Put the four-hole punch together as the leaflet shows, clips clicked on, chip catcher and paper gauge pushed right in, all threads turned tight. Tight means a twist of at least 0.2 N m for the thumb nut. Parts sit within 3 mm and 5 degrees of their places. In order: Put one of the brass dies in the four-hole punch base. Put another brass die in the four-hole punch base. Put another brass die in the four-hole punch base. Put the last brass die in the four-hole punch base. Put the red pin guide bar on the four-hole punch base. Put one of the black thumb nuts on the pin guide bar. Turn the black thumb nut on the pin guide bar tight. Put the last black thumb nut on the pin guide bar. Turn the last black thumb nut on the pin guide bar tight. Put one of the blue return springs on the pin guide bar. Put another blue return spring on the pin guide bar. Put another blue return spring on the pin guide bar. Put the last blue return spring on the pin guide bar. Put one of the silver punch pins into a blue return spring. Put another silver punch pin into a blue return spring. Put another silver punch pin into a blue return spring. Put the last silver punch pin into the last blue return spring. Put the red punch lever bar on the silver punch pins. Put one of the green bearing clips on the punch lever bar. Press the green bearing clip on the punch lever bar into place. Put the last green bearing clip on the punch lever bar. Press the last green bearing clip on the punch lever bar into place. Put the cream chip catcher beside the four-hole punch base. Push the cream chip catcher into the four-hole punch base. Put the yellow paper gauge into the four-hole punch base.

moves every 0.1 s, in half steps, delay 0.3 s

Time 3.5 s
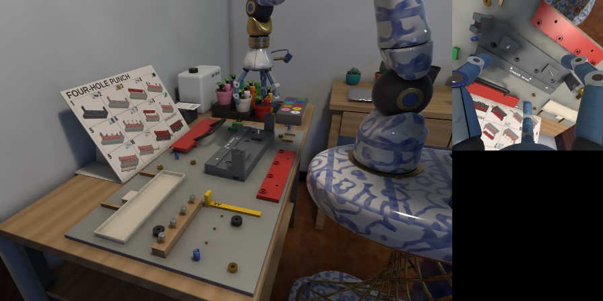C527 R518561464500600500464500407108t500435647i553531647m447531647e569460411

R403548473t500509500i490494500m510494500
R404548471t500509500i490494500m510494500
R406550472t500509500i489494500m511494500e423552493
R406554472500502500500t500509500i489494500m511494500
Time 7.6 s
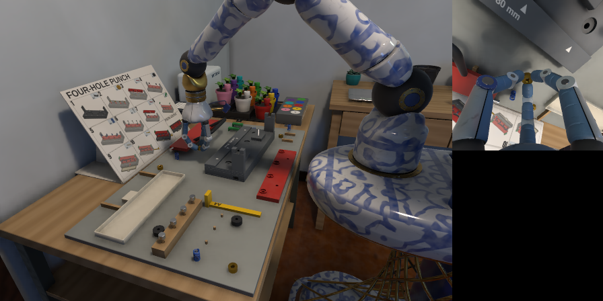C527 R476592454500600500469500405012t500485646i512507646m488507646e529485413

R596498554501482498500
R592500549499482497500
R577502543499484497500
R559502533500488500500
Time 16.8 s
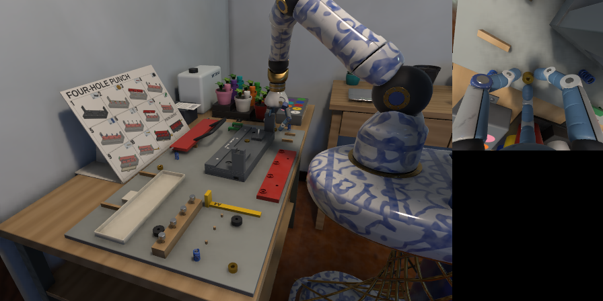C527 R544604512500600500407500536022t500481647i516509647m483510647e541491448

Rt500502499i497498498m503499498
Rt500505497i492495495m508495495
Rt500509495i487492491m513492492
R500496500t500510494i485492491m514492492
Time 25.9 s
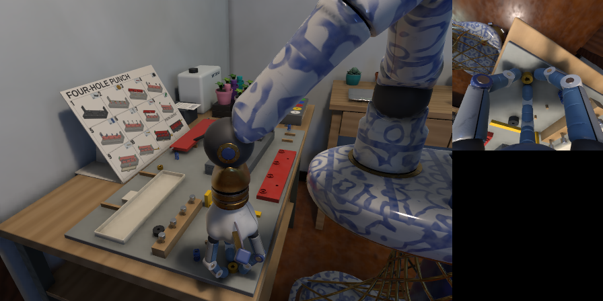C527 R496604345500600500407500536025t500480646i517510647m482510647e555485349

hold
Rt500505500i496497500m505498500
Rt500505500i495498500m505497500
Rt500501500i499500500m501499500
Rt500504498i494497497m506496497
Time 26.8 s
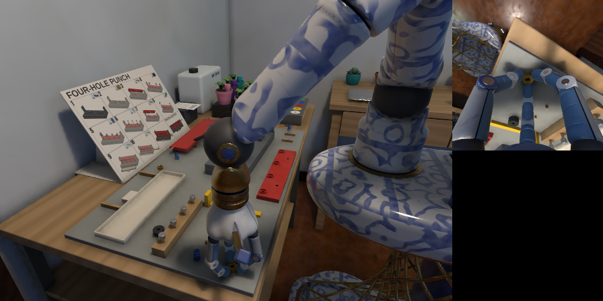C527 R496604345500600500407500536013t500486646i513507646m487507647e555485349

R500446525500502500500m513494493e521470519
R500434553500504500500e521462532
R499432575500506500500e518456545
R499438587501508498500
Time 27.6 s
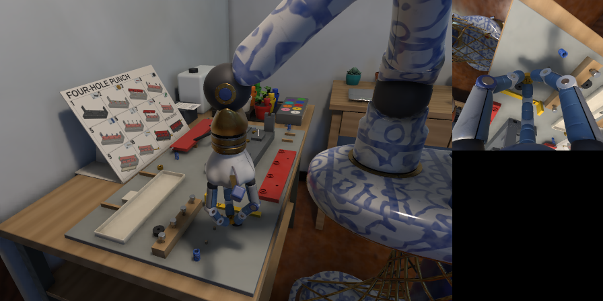C527 R496586362500600500408500540012t500486646i513506646m488507646e560474359

R498460605501506498500e502482540
R498464605503508499500
R499470603502508501500
R499476607502508501500
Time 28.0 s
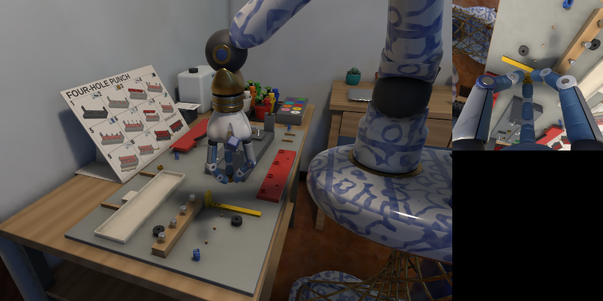C527 R496576383500600499411500545012t500486646i513506646m488507646e562467371

R498484609501508498500
R498494609501508498500
R497510606502508501500e456514521
R499530603502508501500
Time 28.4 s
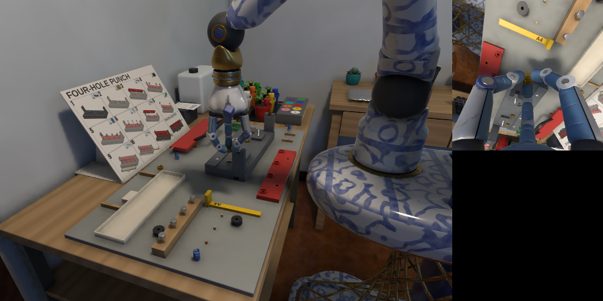C527 R496570406500600499413500550012t500486646i513506646m488507646e561465379

R499552587502508501500
R500574569
R500580544500504500500
R500572521
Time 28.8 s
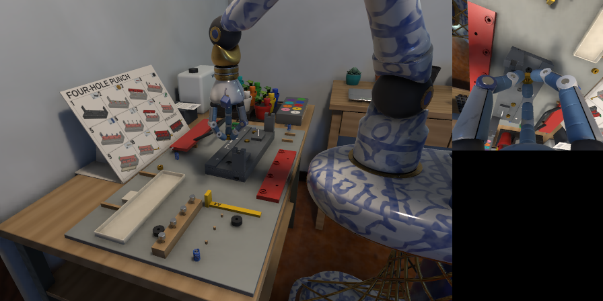C527 R496574428500600500416500555012t500486646i513506646m488507646e552467385

R501550507
R502522501502500501500
hold
hold
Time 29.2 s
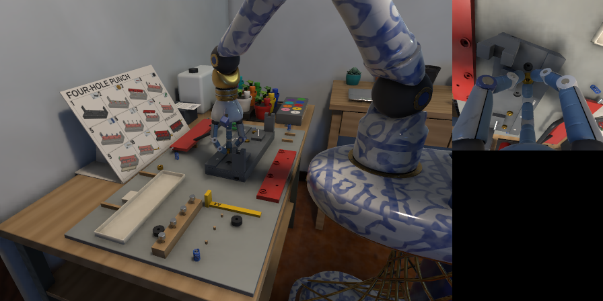C527 R496590436500600499418501557012t500486646i513506646m488507646e539475390

hold
hold
R498508499
R498516496
R497520498i486495493m513494493
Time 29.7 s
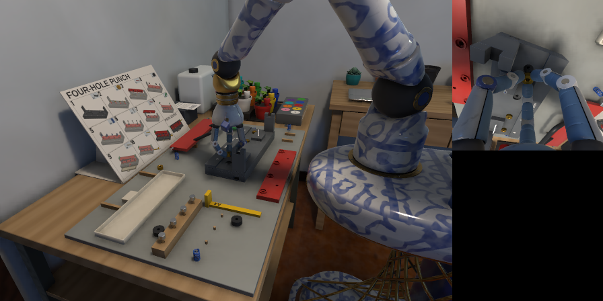C527 R496591436500600500418500557012t500486646i513506646m488507646e538476390

R498518499
R500514500
R500510500
R500508500
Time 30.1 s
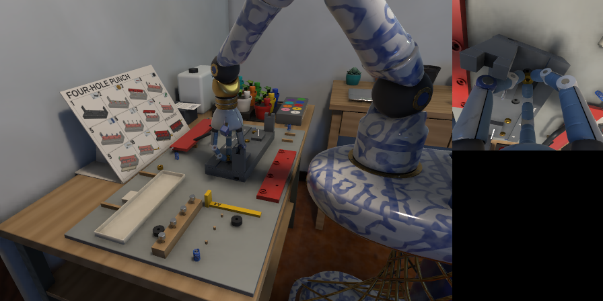C527 R496594436500600500418500557012t500486646i513507646m488507646e536477391

R500506500
hold
hold
Rt500504498i493497497m507497497
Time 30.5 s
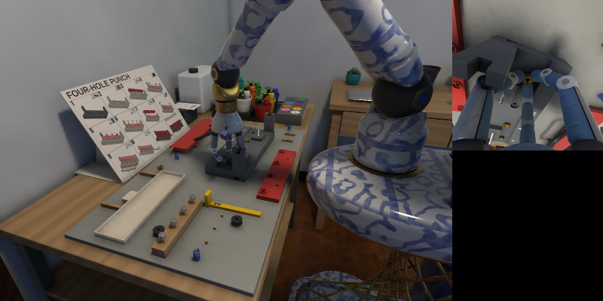C527 R496597436500600500418500557012t500486646i513507646m488507646e535478391

Rt500501500i499500500m501500500
Rt500499500i501500500m499500500
Rt500499500i502501500m498501500
Rt500498500i502501500m498501500
Rt500497500i503502500m497502500
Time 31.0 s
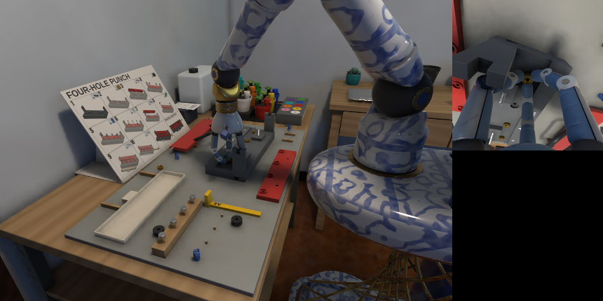C527 R496597436500600500418500557014t500485646i513507646m487507646e535478391

hold
Rt500497500i503502501m497502501
Rt500497500i503502501m497502501
Rt500497500i503502501
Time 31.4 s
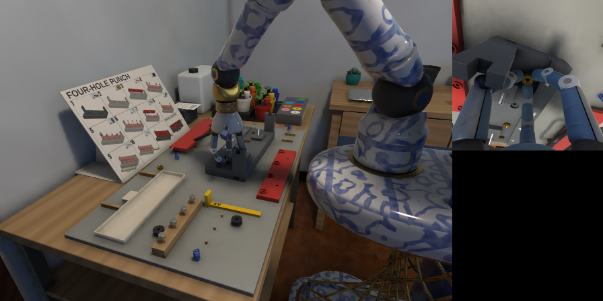C527 R496597436500600500418500557018t500483646i515508645m485508645e535478391

Ri503502501m497502501
Rt500501500m497502501
R497486501i503502501e505498491
R495458502500498500500t500499501i502501501m498501501e519486488
R471442502500496500500m499501501
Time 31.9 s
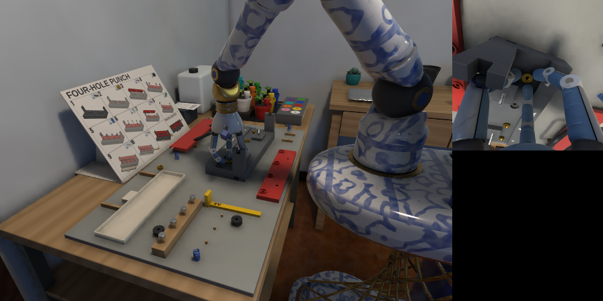C527 R496597436500600500418500557022t500480646i516509646m484509646e535478391

R434450506500492500500
R404476512500488500500
R389502513500486500500
R389522513500486500500
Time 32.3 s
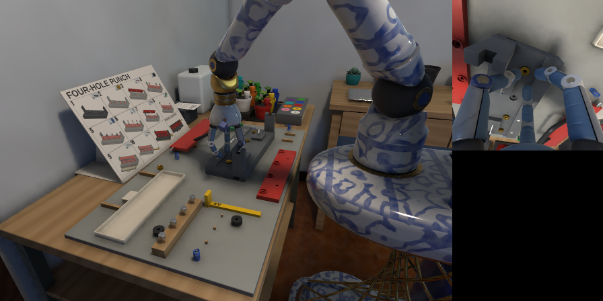C527 R493589436500600500417500556025t500480646i518510646m482510647e537476389

R390532511500486500500e433578522
R389536513499484502500e436586528
R389536513501484503500
R401532513501488503500
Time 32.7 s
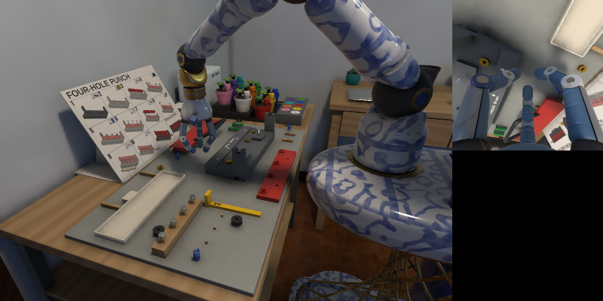C527 R469589439501600500412501547026t500479646i518510647m482511647e523491394

R419522509500490504500
R446512506498492503500
R476504502
R493502501
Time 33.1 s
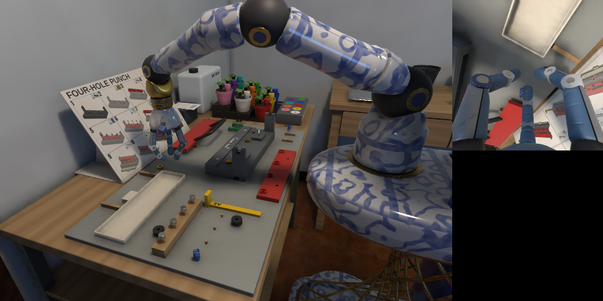C527 R450595441502600500408501538026t500479646i518510647m482511647e514505400

hold
hold
R499512502
R499522502
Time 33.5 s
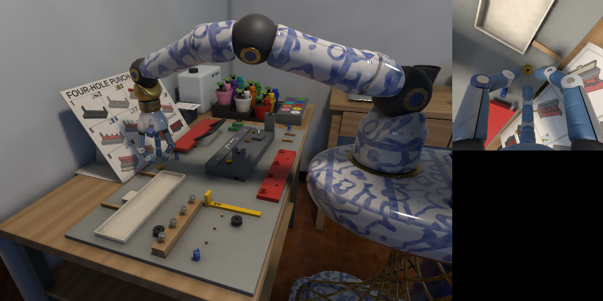C527 R443597442501600500406501535026t500479646i518510647m482511647e511512404

R499528502
R500526500
R500520500
R500516500
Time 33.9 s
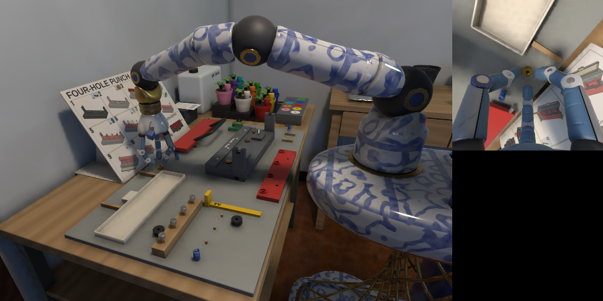C527 R443599442500600500406500535026t500479646i518510647m482511647e511513405

hold
hold
hold
R500500500t500505500i496498500m505497499
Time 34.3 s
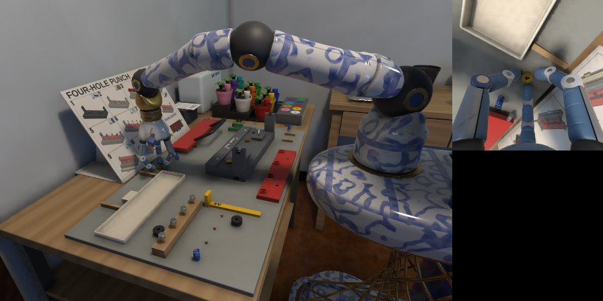C527 R442604442500600500406500535026t500479646i518510647m482511647e510515405

hold
Rt500505500i496498500m505497500
Rt500505500i496497500m504497500
Rt500505500i496497500m504497500
Rt500501499i498499499m502499499
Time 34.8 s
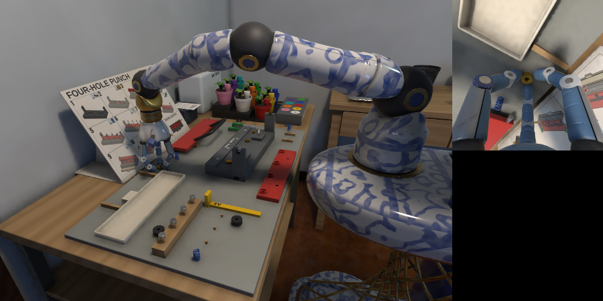C527 R442604442500600500406500535020t500483647i516509647m485509646e510516405

Rt500504497i493496496m507496496
Rt500508495i488493493m512493493
Rt500511495i486492492m514492492
hold
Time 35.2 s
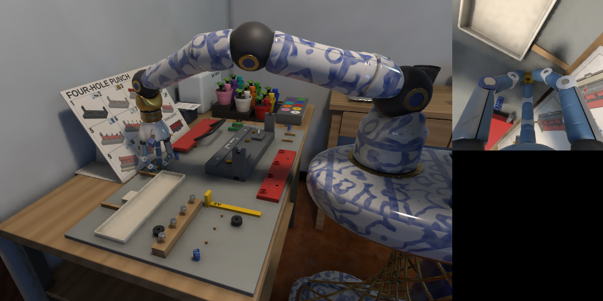C527 R442604442500600500406500535015t500485647i514508647m487508647e510516405

R504488500
R508468502500502500500
R529454505500504500500
R560452511500506500500e526432474
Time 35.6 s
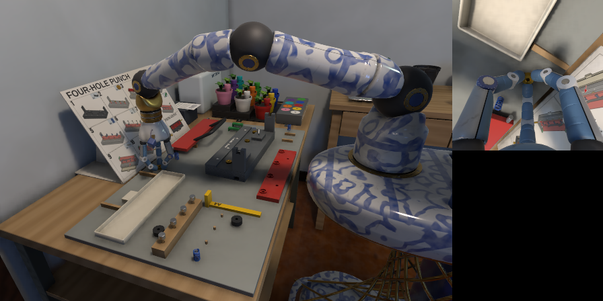C527 R443604442500600500406500535012t500487646i513507646m488507646e510515405

R587458517500510500500
R601468520501512498500
R606476521501512498500
R606482521501510498500
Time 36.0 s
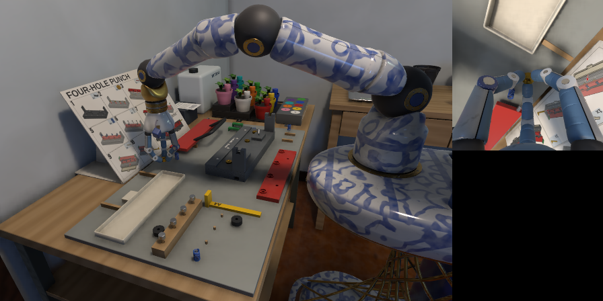C527 R449596443500600500407500538012t500487646i513507646m488507646e514506402

R609486523499512497500
R607490522499512497500e543450497
R607494522499512497500e539456499
R607500522501512498500e539460504
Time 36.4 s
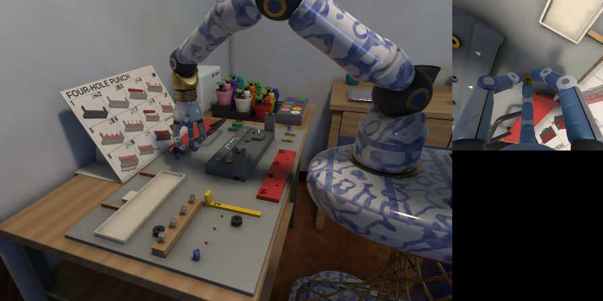C527 R470591447499600500411499545012t500487646i513507646m488507646e523490398

R595504519501510498500e534468510
R576508516499508497500e524478511
R550508510499506497500e512488507
R524504507i486494492m514494492
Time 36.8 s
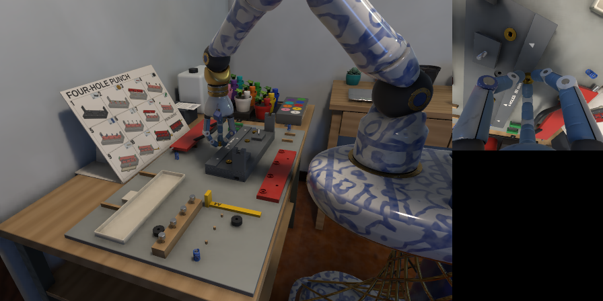C527 R493590452499600500415499553012t500487646i513507646m488507646e533479399

hold
hold
hold
R502508501
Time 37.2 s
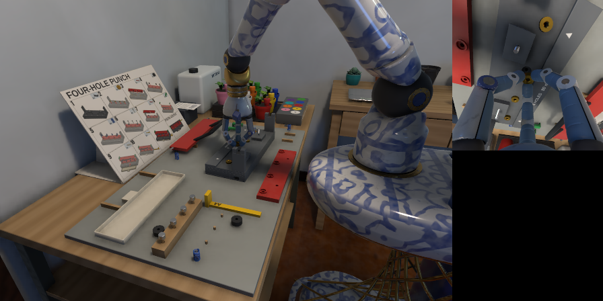C527 R504591454500600500417500556012t500487646i513507646m488507646e536476400

R503516502
R503520502
R503518499
R500514500
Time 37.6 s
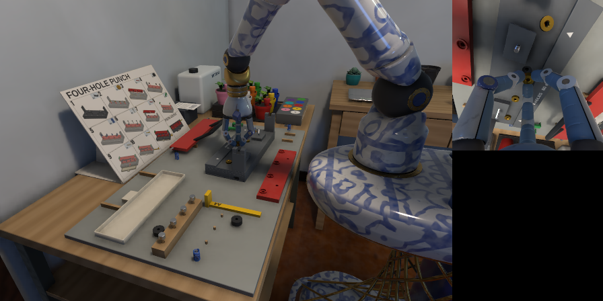C527 R504592454500600500417500556012t500487646i513508646m488507646e536477401

R500510500
R500508500
R500506500
hold
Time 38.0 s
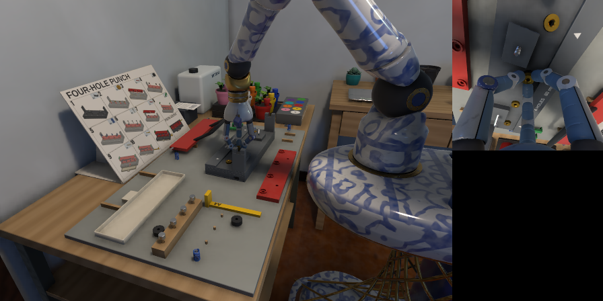C527 R505596454500600500417500556012t500487646i513508646m488507646e534478402

R500502500
hold
hold
Rt500504498i493497497m507497497
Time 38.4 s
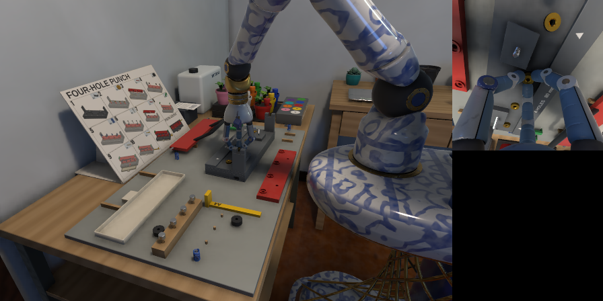C527 R505597455500600500417500556012t500487646i513507646m488507646e533479402

Rt500499500i499500500m501500500
Ri501500500m499500500
Rt500499500i501501500m498501500
Rt500499500i502501500m498501500
Rt500497500i503502500m497502500
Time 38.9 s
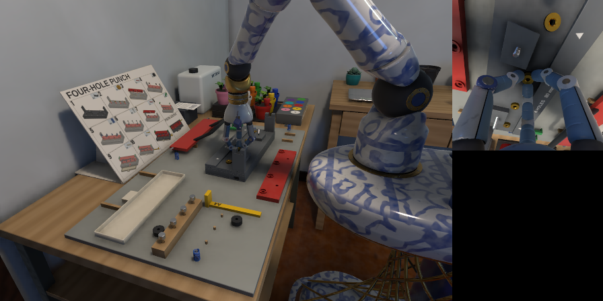C527 R505597455500600500417500556014t500485646i514508646m487507646e534479402

Ri503502500
Rt500497500i503502500m497502500
Rt500497500
hold
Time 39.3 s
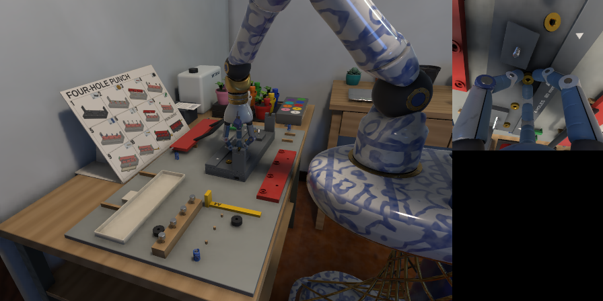C527 R505597455500600500417500556018t500483646i516509646m485508646e533479402

Ri502501501
Rm498501501
R500488500i501500500m499500500
R500466500t500504499i495497498m505497498
R500444500t500508497i489494495m511494495
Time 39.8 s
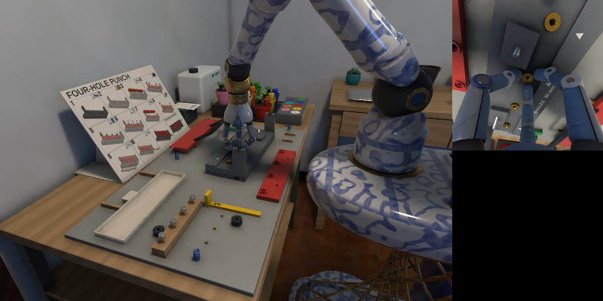C527 R505597455500600500417500556022t500481646i517510646m484509645e533479402

R502436501t500509496i488493494m512493494
R500448500t500496502i504502503m495503503
Ri508505505
hold
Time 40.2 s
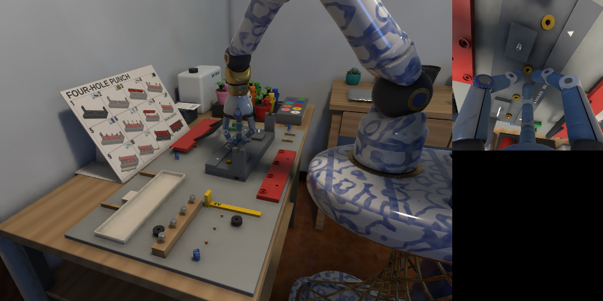C527 R505588454500600500417500556010t500486644i511506643m490506643e537476401

R500500500
hold
B498502500
B491507501
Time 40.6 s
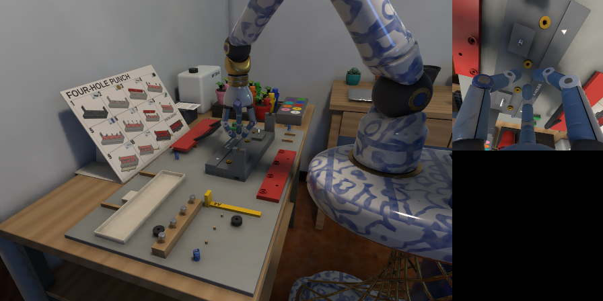C527 R505584454500600500417500556022t500481647i516509647m484509647e541473400

B482514501
B475520501
B473522501
B476519502
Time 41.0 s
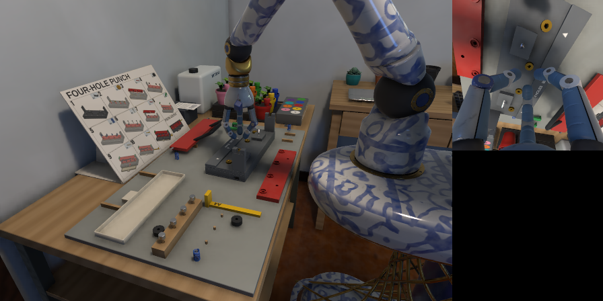C527 R507584451501600500417501556023t500480647i517510647m483510647e543473396

B483513501
B492506500
hold
hold
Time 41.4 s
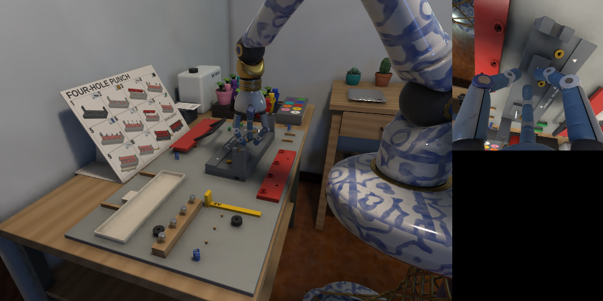C527 R513584439500600500417500556023t500480647i517510647m483510647e548473386

hold
hold
hold
R515482494500496500500t500498500i502501500m498501500
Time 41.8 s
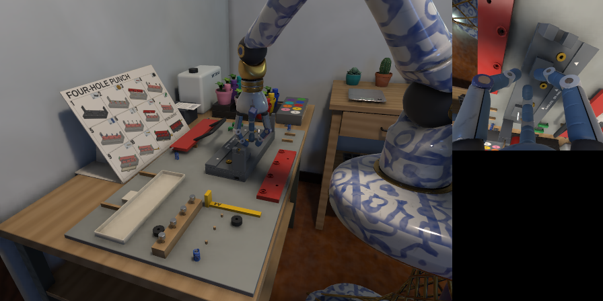C527 R513584439500600500417500556023t500480647i517510647m483510647e550473384

R532470488500490500500t500492500i507504500m493504500
R553482479500482500500t500487500i512507500m489507500
R564512476500476500500t500483500i515508500m486508500
R558542478500478500500t500482500i516509500m484509500
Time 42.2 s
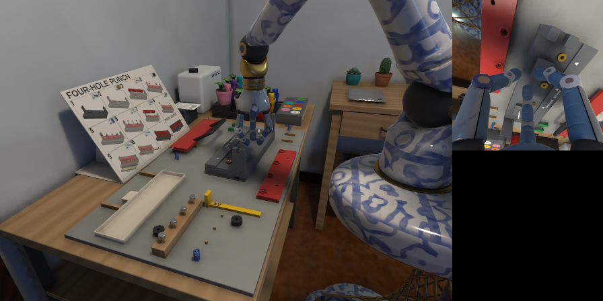C527 R517580438500600500415500553028t500478647i519511647m481511647e554470384

R548562481498484499500t500482500i516509500m483509500
R530562487499490497500t500485500i514508500m485508500
R517548494501494498500
R508526498500496500500
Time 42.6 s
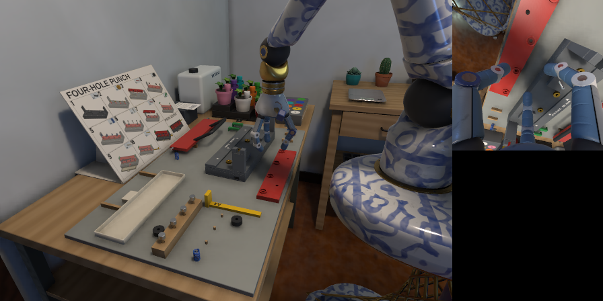C527 R527586433500600500409500541063t500459647i534520647m466519647e560466385

hold
R502500501
hold
R500502500
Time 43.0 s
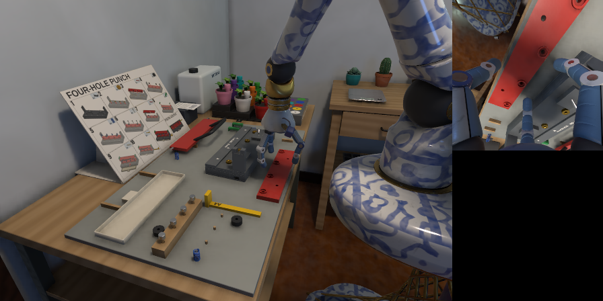C527 R531594432501600500407501537089t500447647i545526647m454526647e556468387

R497518498
R497534498502502501500
R496538500e472518509
R500532500e475518511
R500526500499500502500e481514512
